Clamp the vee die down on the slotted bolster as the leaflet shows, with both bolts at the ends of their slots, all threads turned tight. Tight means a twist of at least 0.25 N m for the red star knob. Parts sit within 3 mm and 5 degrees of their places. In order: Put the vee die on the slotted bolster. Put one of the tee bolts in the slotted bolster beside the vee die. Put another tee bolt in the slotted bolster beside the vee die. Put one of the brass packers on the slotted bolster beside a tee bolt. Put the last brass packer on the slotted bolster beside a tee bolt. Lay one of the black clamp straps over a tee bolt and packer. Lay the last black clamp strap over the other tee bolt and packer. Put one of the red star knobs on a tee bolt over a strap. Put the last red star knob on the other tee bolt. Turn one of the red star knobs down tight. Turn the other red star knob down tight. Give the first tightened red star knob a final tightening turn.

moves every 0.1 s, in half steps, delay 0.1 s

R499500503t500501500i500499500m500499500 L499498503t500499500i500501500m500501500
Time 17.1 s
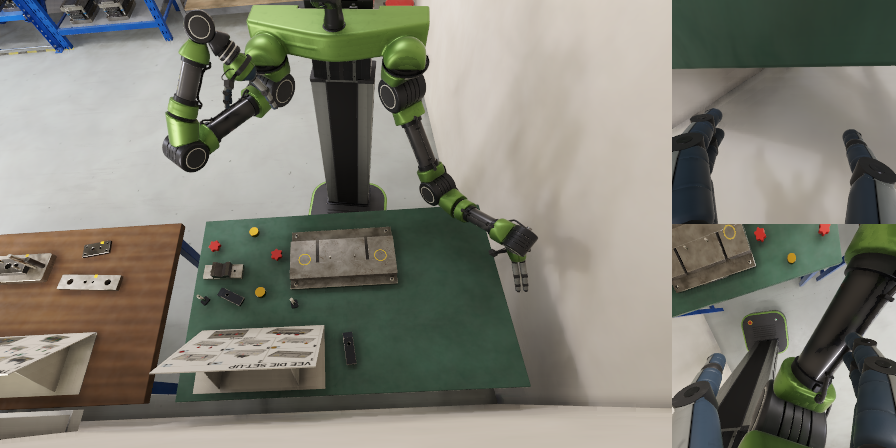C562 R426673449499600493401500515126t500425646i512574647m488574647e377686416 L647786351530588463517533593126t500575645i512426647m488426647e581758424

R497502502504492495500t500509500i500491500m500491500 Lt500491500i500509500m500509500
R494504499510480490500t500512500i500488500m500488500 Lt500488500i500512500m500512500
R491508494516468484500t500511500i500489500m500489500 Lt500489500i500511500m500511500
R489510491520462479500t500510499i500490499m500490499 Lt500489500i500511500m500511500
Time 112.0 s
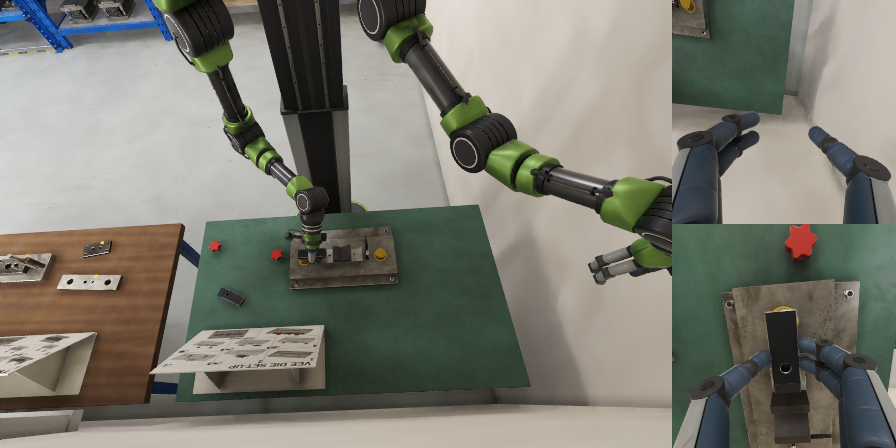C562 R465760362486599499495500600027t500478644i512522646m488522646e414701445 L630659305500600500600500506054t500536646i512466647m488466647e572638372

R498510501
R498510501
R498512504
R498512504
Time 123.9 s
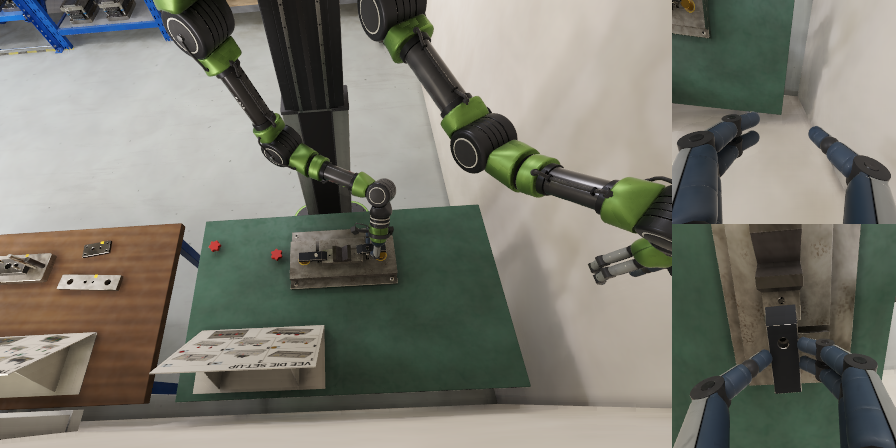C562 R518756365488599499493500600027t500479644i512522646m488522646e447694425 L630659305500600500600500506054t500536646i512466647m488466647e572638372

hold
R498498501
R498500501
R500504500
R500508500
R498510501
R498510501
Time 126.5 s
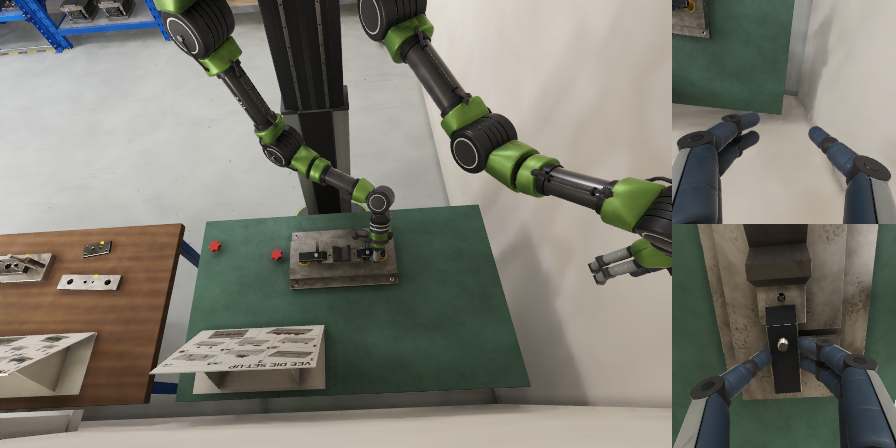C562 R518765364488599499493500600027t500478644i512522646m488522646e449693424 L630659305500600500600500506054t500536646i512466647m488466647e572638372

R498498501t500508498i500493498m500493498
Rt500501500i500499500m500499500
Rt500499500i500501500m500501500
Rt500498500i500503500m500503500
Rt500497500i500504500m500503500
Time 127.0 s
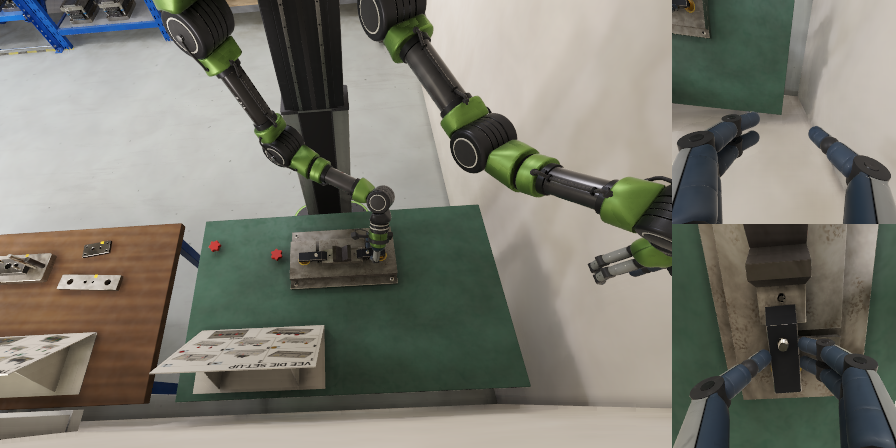C562 R518765364488599499493500600030t500477645i512524646m488524647e449693424 L630659305500600500600500506054t500536646i512466647m488466647e571638372

R497500502t500493500i500506500m500506500
Rt500490500i500508500m500509500
Rt500491500i500507500
hold
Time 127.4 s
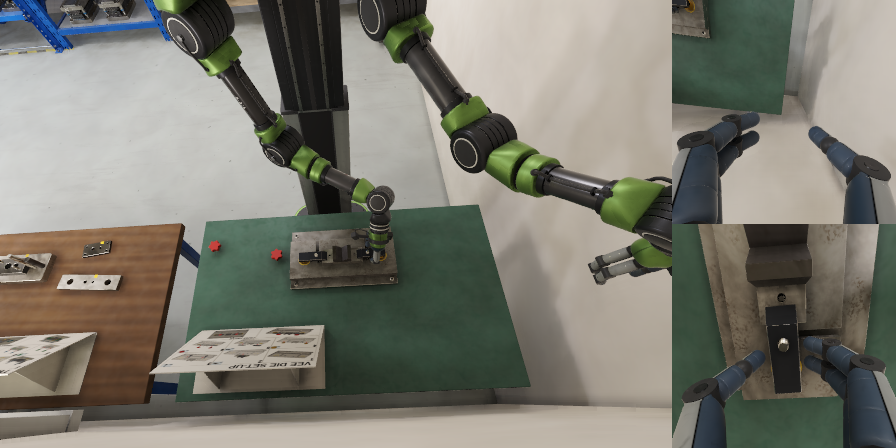C562 R518765364488599499493500600045t500469645i512531646m488531647e449693424 L630659305500600500600500506054t500536646i512466647m488466647e571638372

hold
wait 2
L488502503500502500500
L465516505500506500500
R498488501 L434532509503512501500
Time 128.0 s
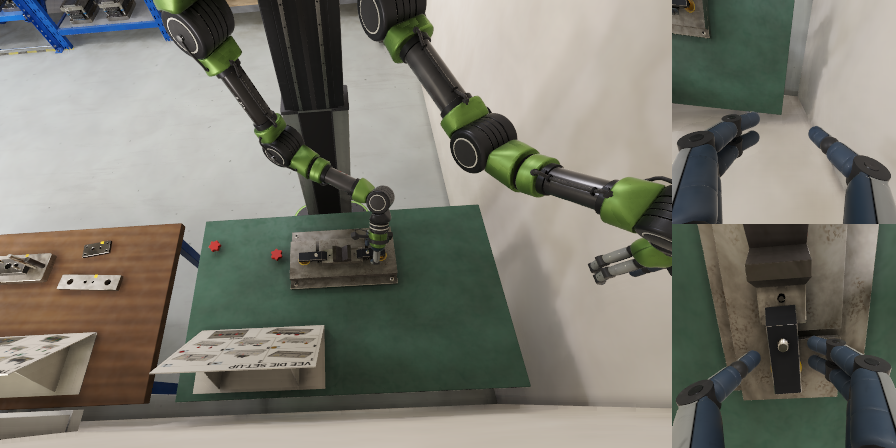C562 R518765364488599499493500600051t500465645i512534646m488534646e449693424 L630659305500600500600500506054t500536646i512466647m488466647e571638372

R497464502 L404548512503518501500
R485436496494498499500 L383560517503522501500
R460414484484496499500 L372566522503526501500
R430410468472494498500 L367568525503526501500
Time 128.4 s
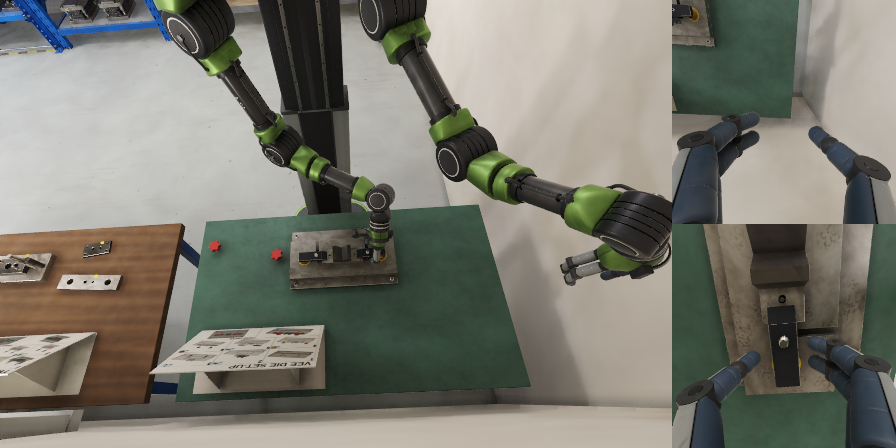C562 R517761364488599498493501600051t500465645i512534646m488534646e447694425 L618666306500600501600500498054t500536646i512466647m488466647e564650374

R402424453462492497500 L365566526503526501500
R386444442453490496500 L367566528503526501500
R377464436451488495500 L367566528503526501500
R371482435451488495500 L368566530503526501500
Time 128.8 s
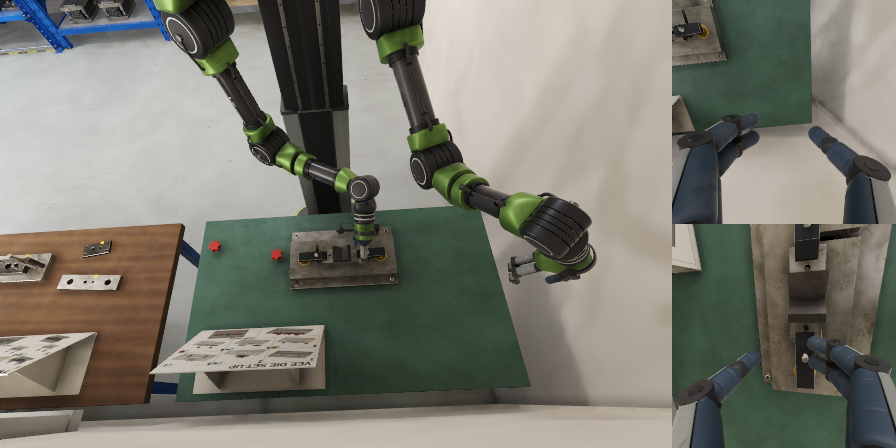C562 R505748357491598480489519598051t500465645i512534646m488534646e434698431 L597678309500600502599500483054t500536646i512466647m488466647e552667380

R368496435452488497500 L369566531503526501500
R365508440452488497500 L368566534503526501500
R362520447454486497500 L369566536503526501500
R360530455462482497500 L368564537501528502500
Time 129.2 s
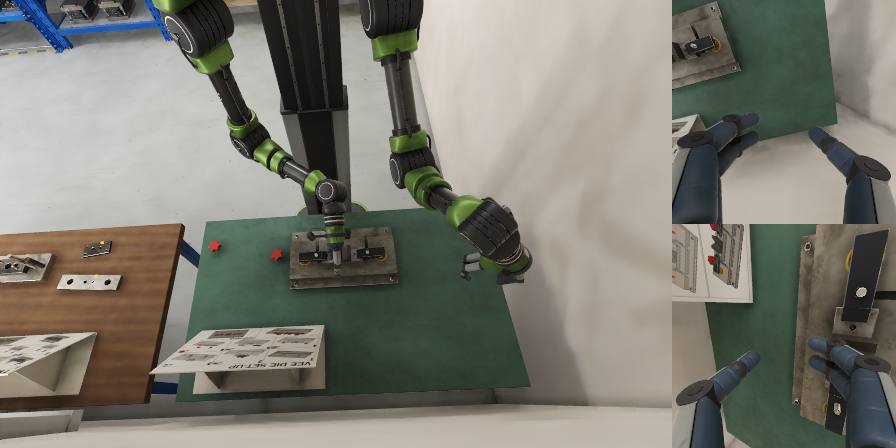C562 R484746345496589455484544588051t500465645i512534646m488534646e417701441 L575689314501600503595500469054t500536646i512466647m488466647e540678389

R359534460469480497500 L369562539501528502500
R358536466477480499500 L369562539501528502500
R357538472484480499500 L370564540501526502500
R356540477492478498500 L370564540501526502500
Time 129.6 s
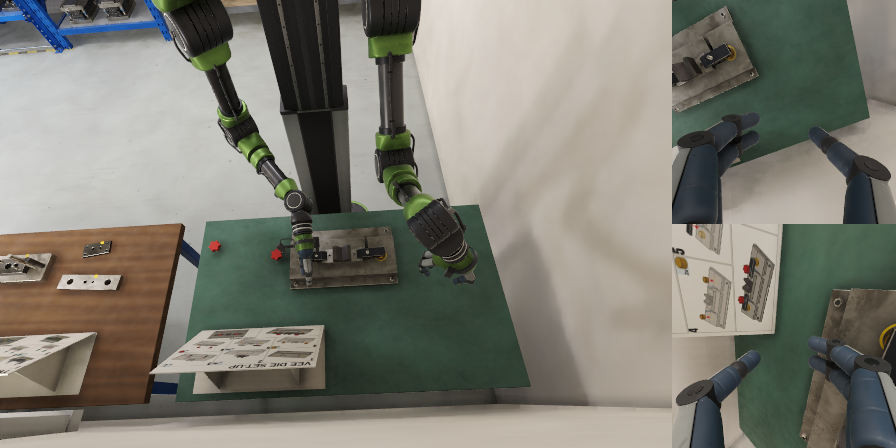C562 R462751337502579439477560576051t500465645i512534646m488534646e408700454 L554699319501600504589501455054t500536646i512466647m488466647e531687399

R357548486499478498500 L371564542501526502500
R358552498504476499500 L371562545501528502500
R362552507510476500500 L371560545501528502500
R363548519514476503500 L372560546501528502500
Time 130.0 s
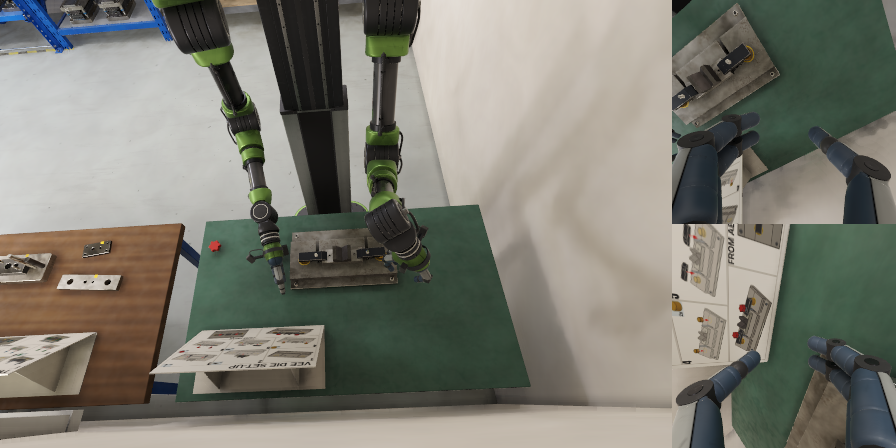C562 R439758333511578438468562572051t500465645i512534646m488534646e412699461 L533710326502600504581501442054t500536646i512466647m488466647e523693410

R363540533522476507500 L372560546501528502500
R363528548527476511500 L373562548498528501500
R367516564532478512500 L372562551498528501500
R374504578536480514500 L374560552499528503500
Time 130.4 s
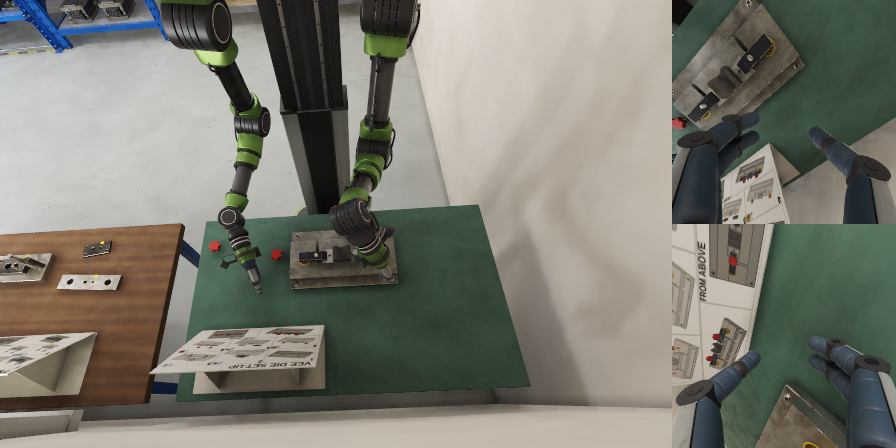C562 R417765337517583447457555572051t500465645i512534646m488534646e419699458 L512720333502600504571501430054t500536646i512466647m488466647e518696420

R381492588537482516500 L374560552499528503500
R387484597538484517500 L375558551499528503500
R392480600538486520500 L375560554499528503500
R396478603538486520500 L375558554499530503500
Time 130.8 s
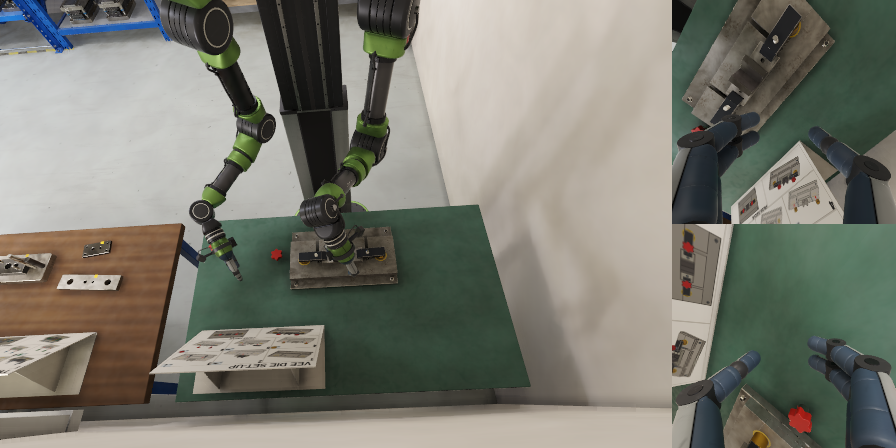C562 R397765350515593465445537575051t500465645i512534646m488534646e423700454 L491730341503600504559501420054t500536646i512466647m488466647e516698427

R399478603538486520500 L376560556499530503500
R403480600537486518500 L376560556498530504500
R411488593536488517500 L376560556498528504500
R427502577530490516500 L377560557498528504500
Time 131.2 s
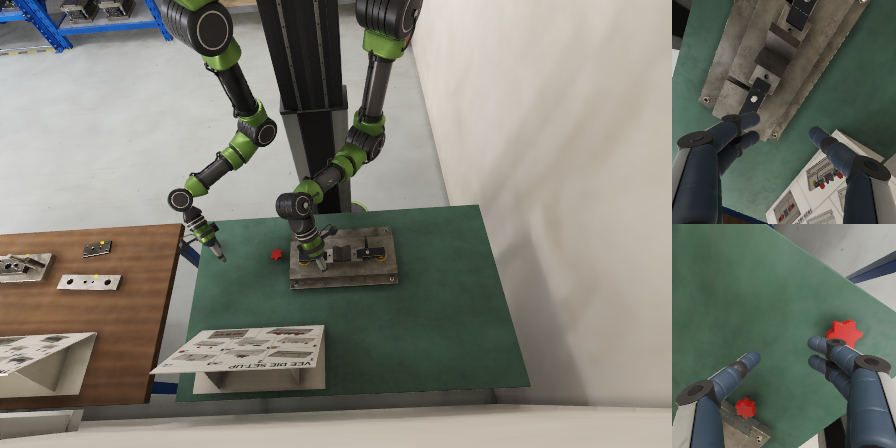C562 R380763367507599486437515576051t500465645i512534646m488534646e424700451 L471739349503600503545501411054t500536646i512466647m488466647e513698431

R453520552521492510500 L378560559498528504500
R475528527 L378560559498530504500
R492524510 L378562559498530504500
L384562557498528504500
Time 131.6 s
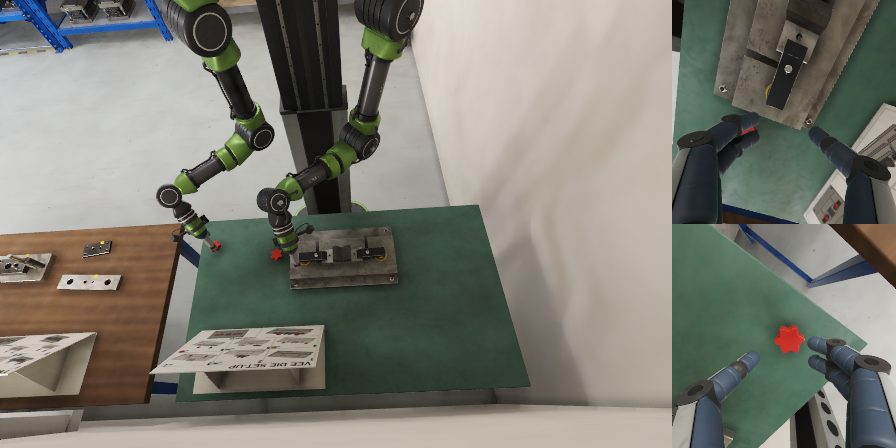C562 R370765377501600499433501574051t500465645i512534646m488534646e422701448 L451749358502600501530500405054t500536646i512466647m488466647e508698432

L396562554498524504500
L417560545498520504500
L448558531499514503500
L475550517
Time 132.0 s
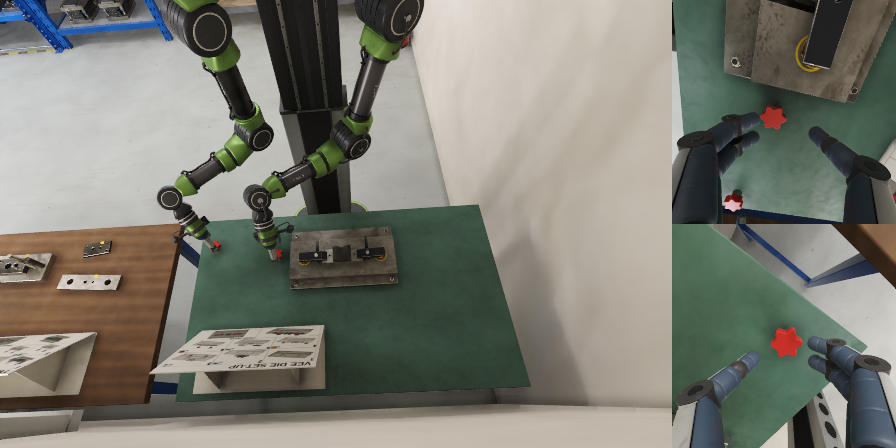C562 R369767378501600500432501574051t500465645i512534646m488534646e421701448 L433760366501600500516499401054t500536646i512466647m488466647e501696432

L493532507
hold
hold
hold
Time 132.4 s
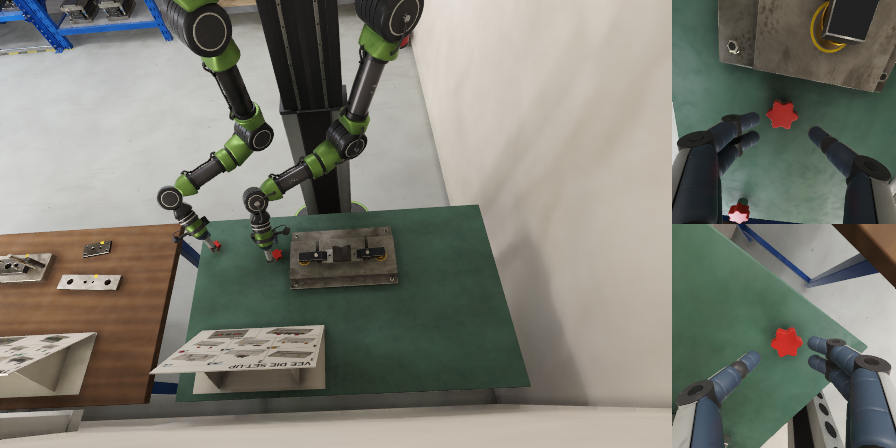C562 R369767378501600500432500574051t500465645i512534646m488534646e421701448 L429766368500600500513500401054t500536646i512466647m488466647e499695431

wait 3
R506498501 L506500501
hold
hold
L503498501
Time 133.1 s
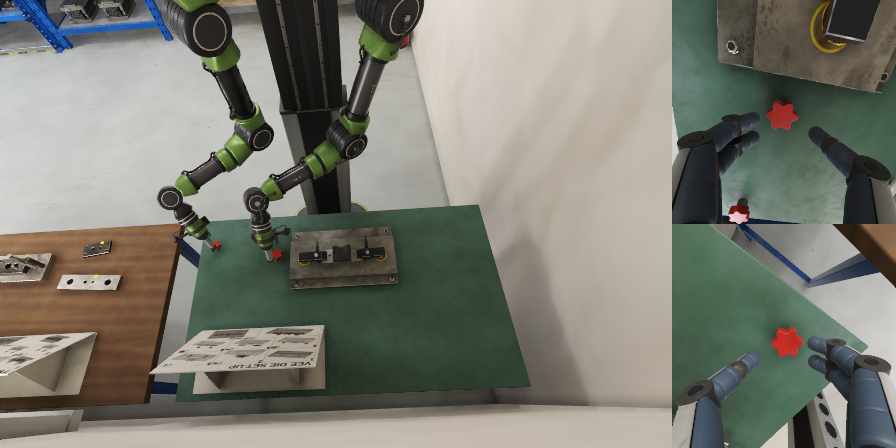C562 R370767378501600500432501574051t500465645i512534646m488534646e421701448 L430767368500600500513500401054t500536646i512466647m488466647e499695431

L503498501
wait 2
L504508502
L506524501
L506538501500502500500
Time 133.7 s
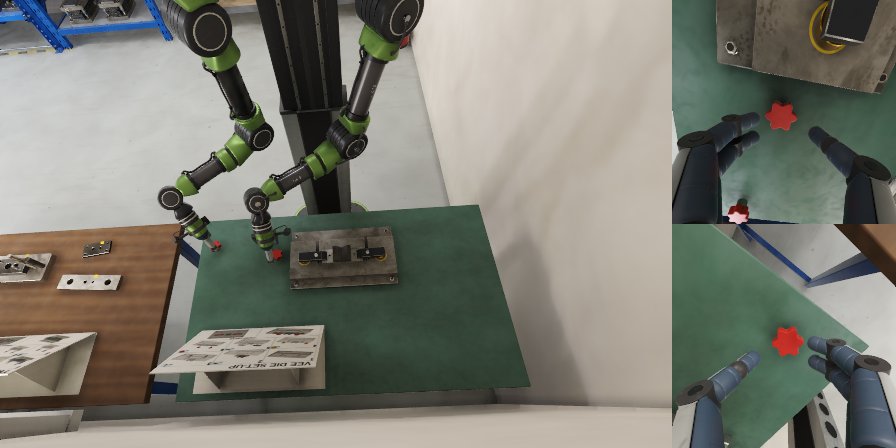C562 R370767378501600500432501574051t500465645i512534646m488534646e421701448 L430767368500600500513500401054t500536646i512466647m488466647e499695431

L504546499
L504544499
L504538502
L504526502
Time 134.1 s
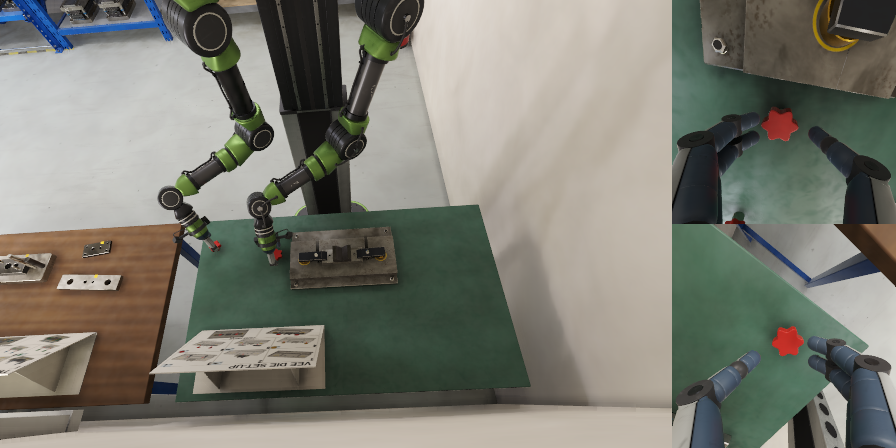C562 R370767378501600500432501574051t500465645i512534646m488534646e422701448 L430773367500600500512500401054t500536646i512466647m488466647e498695430

L502514503
hold
hold
hold
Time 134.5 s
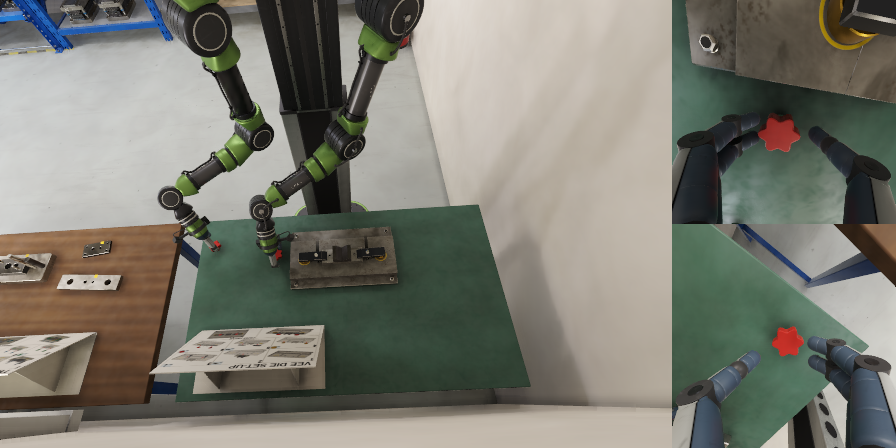C562 R370767378501600500432501574051t500465645i512534646m488534646e422701448 L431777367500600500512500401054t500536646i512466647m488466647e497695430

Lt500495500i500505500m500505500
Lt500488500i500512500m500512500
Lt500487500i500512500m500512500
Lt500497499i500502500m500502500
Lt500494498i500504499m500504499
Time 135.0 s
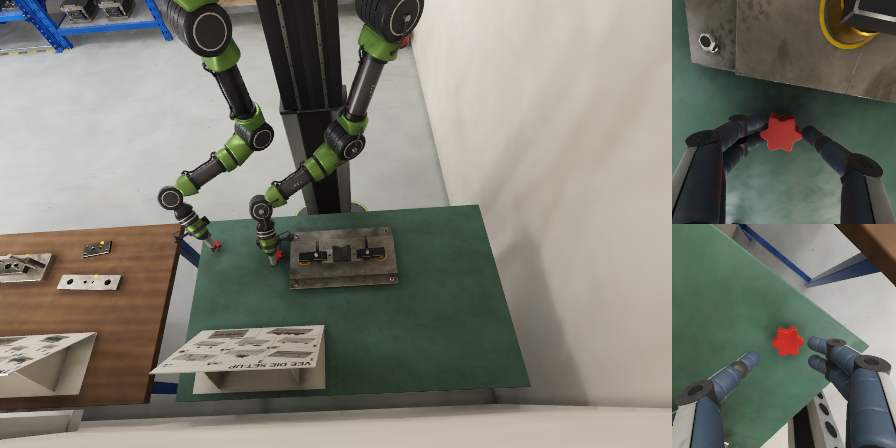C562 R370767378501600500432501574051t500465645i512534646m488534646e422701448 L430777367500600500512500401037t500527646i512474647m488473647e497695430

Lt500489496i500508497m500508497
Lt500486496i500511497m500512497
hold
Lt500487496i500511497m500512497
L501498502
hold
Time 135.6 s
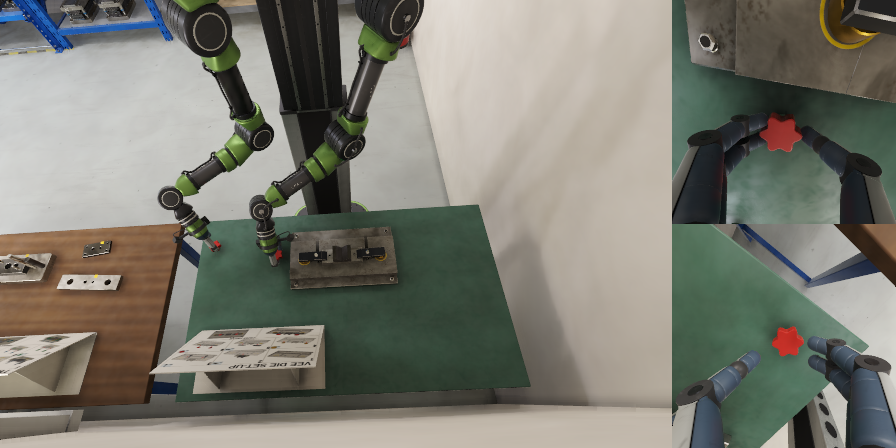C562 R370767378501600500432501574051t500465645i512534646m488534646e422701448 L430777367500600500512500401034t500526645i512475646m488474646e497695430

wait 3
L501492502
L501472502
L503448501501498502500
L505430494501484504500
L511426485502470506500
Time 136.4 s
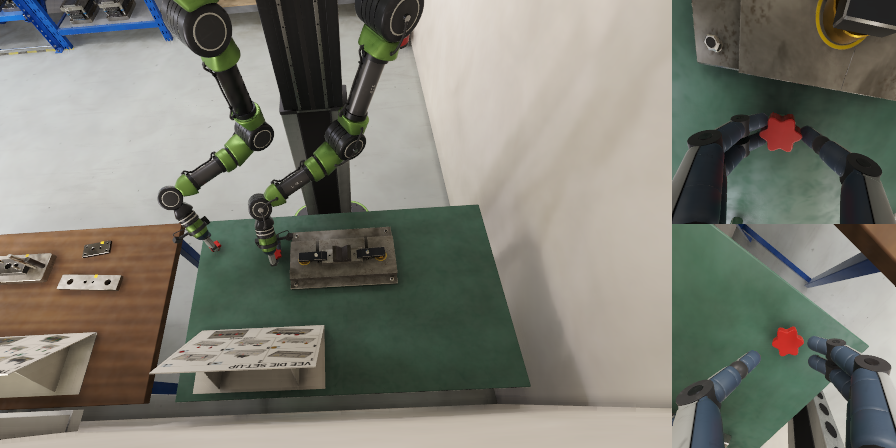C562 R370767378501600500432501574051t500465645i512534646m488534646e422701448 L430774367500600500512500401034t500526645i512475646m488474646e498695430

L514436478501458509500
L518450473502452511500
R501498502 L518462473502450511500
L522470473502450511500
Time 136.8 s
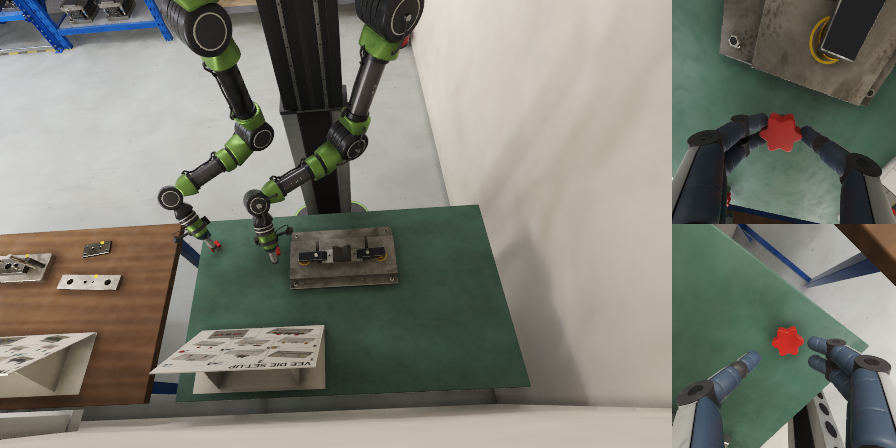C562 R370767378501600500432501574051t500465645i512534646m488534646e422701448 L432763364495600500531502405034t500526645i512475646m488474646e499695430

L524476474502450511500
L524482474502450511500
L524484474502450511500
L524484474502450511500
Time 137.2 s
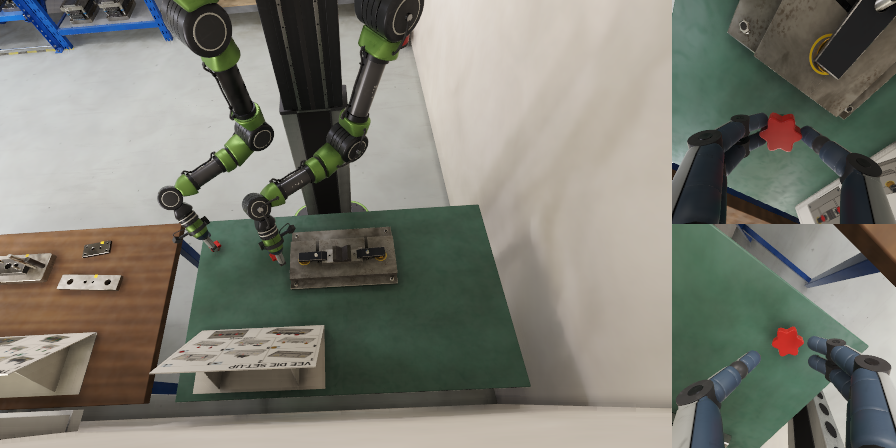C562 R370767378501600500432501574051t500465645i512534646m488534646e422701448 L435759360489599500556506418034t500526645i512475646m488474646e499695427

L525486473502450511500
L524488474502450511500
L526490475502450511500
L527490476502450511500
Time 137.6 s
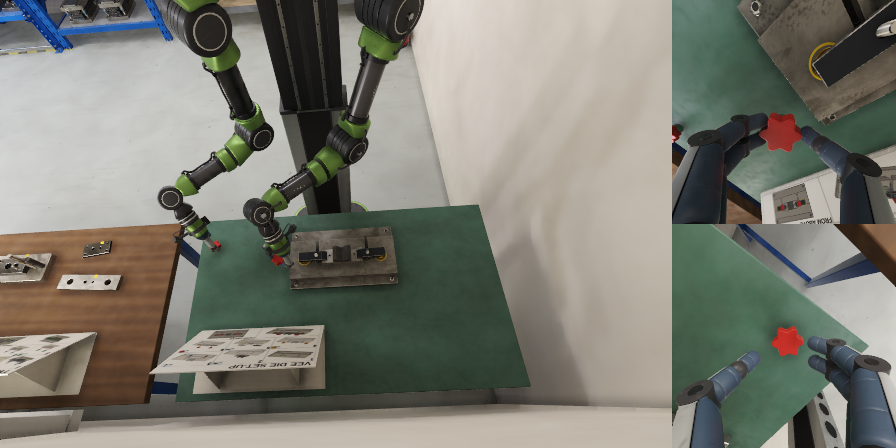C562 R370767378501600500432501574051t500465645i512534646m488534646e422701448 L439757355483599497577511437034t500526645i512475646m488474646e499694425

L527492476502450511500
L527492476502450511500
L527494479502450511500
L530496480502450511500
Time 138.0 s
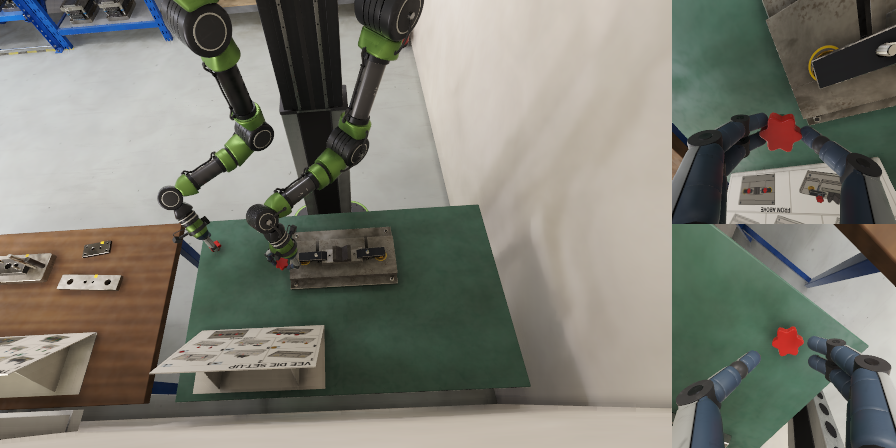C562 R370767378501600500432501574051t500465645i512534646m488534646e422701448 L442756351479597493590517461034t500526645i512475646m488474646e500694422

L530498480502448511500
L530498480502448511500
L529500482502450511500
L530502484502450511500
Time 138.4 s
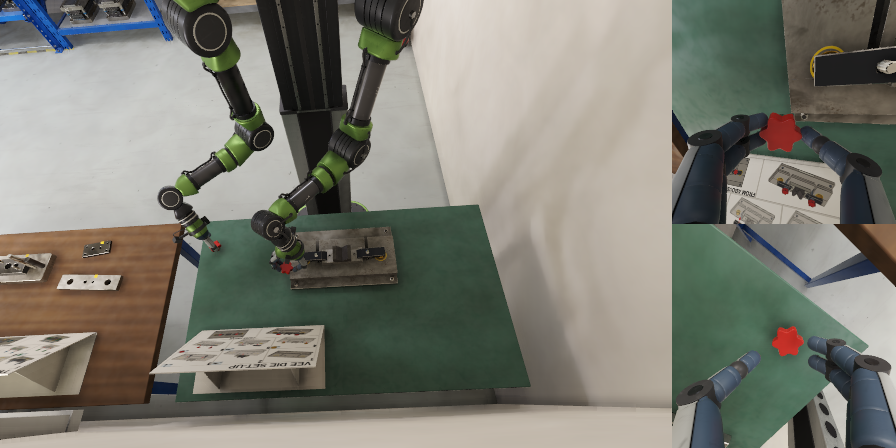C562 R370767378501600500432501574051t500465645i512534646m488534646e422701448 L447756347476596487597523488034t500526645i512475646m488474646e501693420

L531502486502450511500
L534504486502450511500
L533502487501450512500
L533504487501450512500
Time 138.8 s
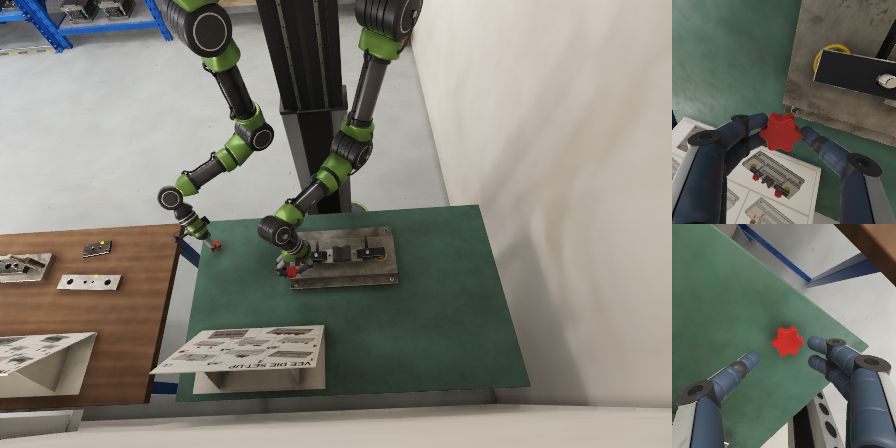C562 R370767378501600500432501574051t500465645i512534646m488534646e422701448 L451756344474595482595529516034t500526645i512475646m488474646e503693419

L531504486502450513500
L533504487503450512500
L531504489503450512500
L531504489501450512500
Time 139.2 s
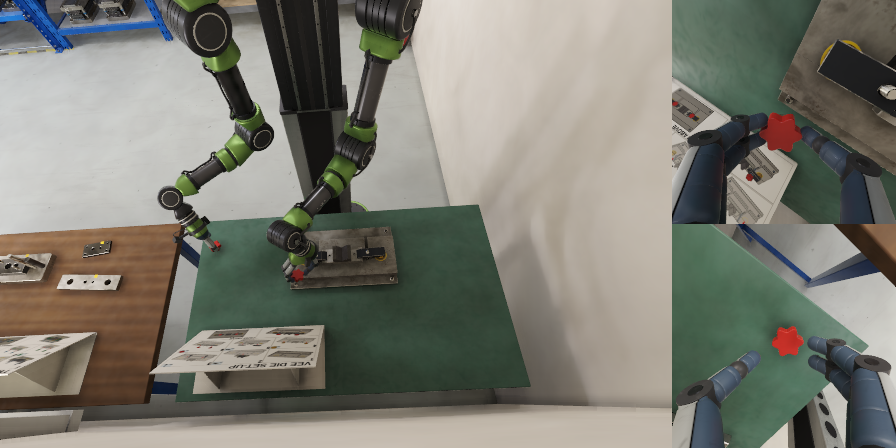C562 R370767378501600500432501574051t500465645i512534646m488534646e422701448 L456757341474593475584535541034t500526645i512475646m488474646e505694419

L532502490501450512500
L530502491502454511500
L521500495501468509500
L512498497501482504500
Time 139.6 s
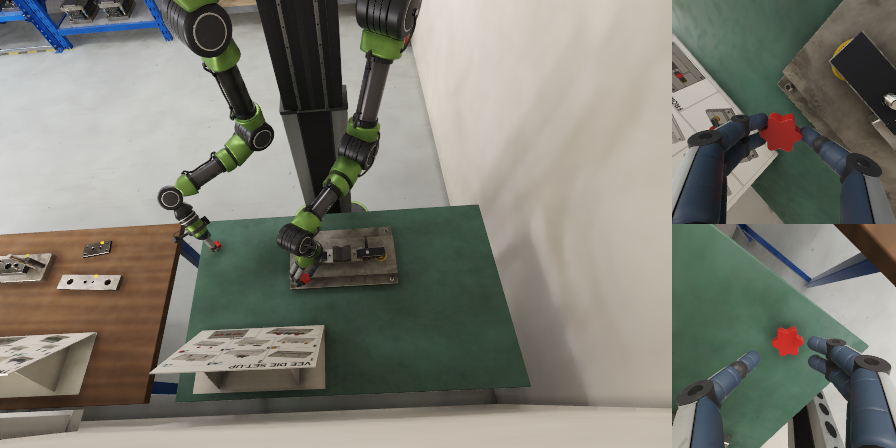C562 R370767378501600500432501574051t500465645i512534646m488534646e422701448 L461758339476592469567539563034t500526645i512475646m488474646e508695419

L506498501
hold
hold
L501498502500498500500
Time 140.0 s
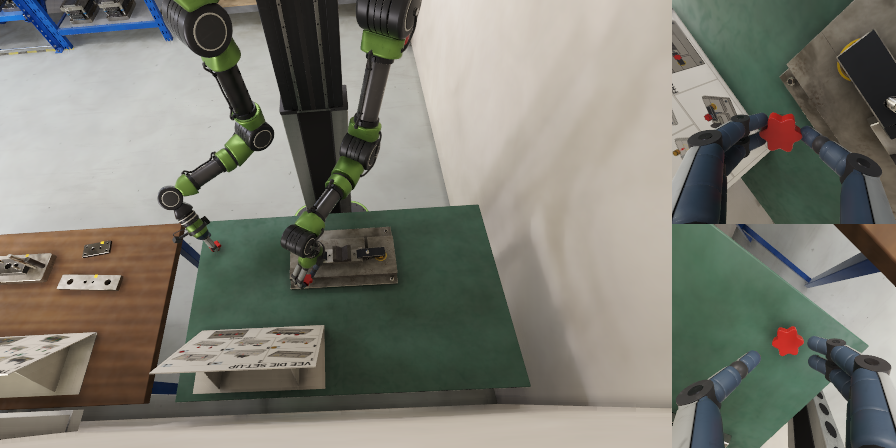C562 R370767378501600500432501574051t500465645i512534646m488534646e422701448 L463758339477592467561540568034t500526645i512475646m488474646e509695419

L509498499501484504500
L519498496502468506500
L527498496502458511500
L529498497502452511500
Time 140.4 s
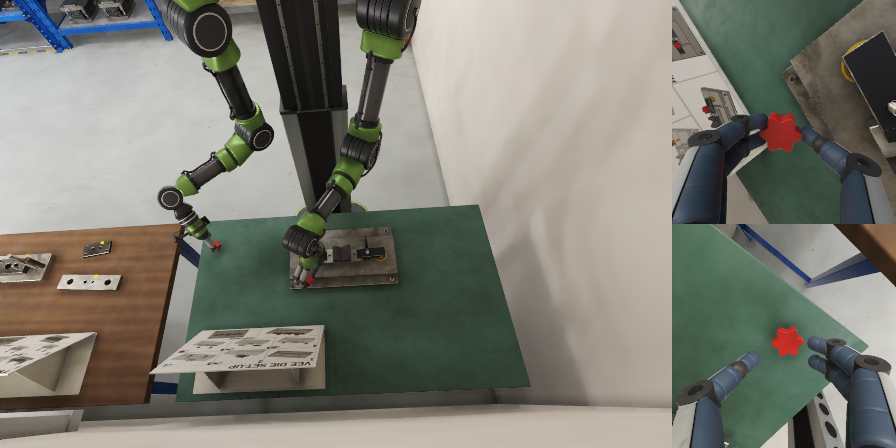C562 R370767378501600500432501574051t500465645i512534646m488534646e422701448 L464758338478591466553541574034t500526645i512475646m488474646e509695419

L530496499502450511500
L530494501504450509500
L530492501505450511500t500488497i500511497
L529492504507450510500
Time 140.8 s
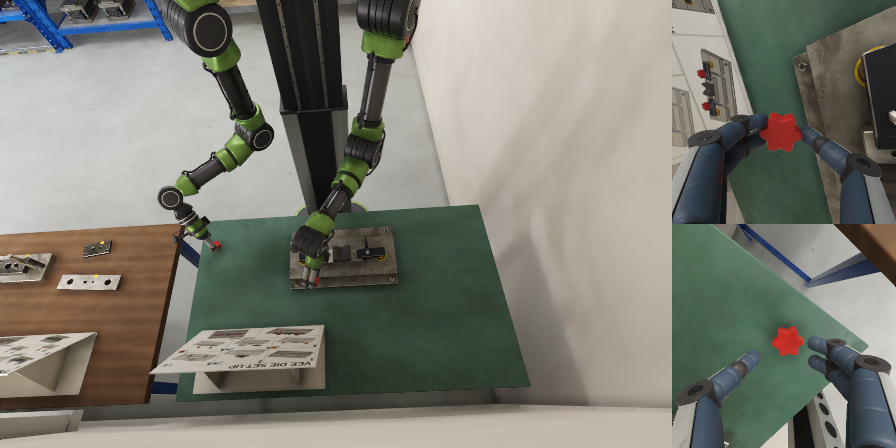C562 R370767378501600500432501574051t500465645i512534646m488534646e422701448 L469757337483591462528542586034t500526645i512475646m488474646e512696421

L531492506507450510500
L533490509507450510500
L534488511507450510500
L534484511507450510500
